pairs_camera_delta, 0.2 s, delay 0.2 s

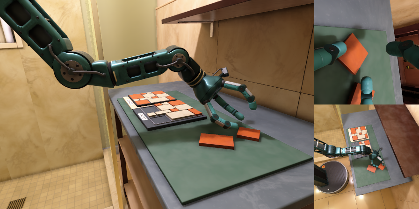R 233 30 532, 70 65 -29, -29 -11 -95, 63, tips 0 -40 153, 34 19 153, -35 20 152. Base. Camera 271, -5 -95 -31

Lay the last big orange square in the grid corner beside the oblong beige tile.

position x=+20 y=+12 z=-10 rotation rx=-0.3 ry=-4.8 rz=-1.5 grip=+1 thumb thumb_x=+0 thumb_y=-1 thumb_z=+0 index index_x=-1 index_y=-1 index_z=+0 middle middle_x=+0 middle_y=+0 middle_z=+0 | base forward=+0 left=+0 turn_left=+0.0
